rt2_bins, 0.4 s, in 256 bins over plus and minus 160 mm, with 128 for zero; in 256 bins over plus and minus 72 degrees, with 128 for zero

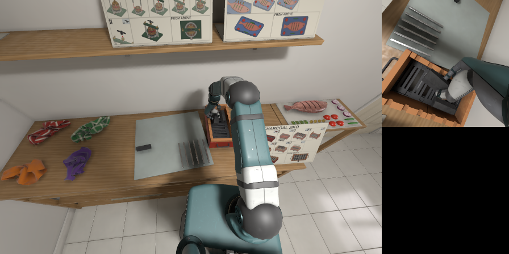R 633 87 201, 0 -60 -80, 5 80 -60, 17, tips 15 25 124, 15 69 125, 7 45 63. Base. Head 7 55. Camera 12 182 953, 57 7 -82, 12 -99 0

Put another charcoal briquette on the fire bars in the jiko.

0 112 70 118 128 131 146 250 128 128 128 128 128 128 128 128 128 128 128 128 128 128
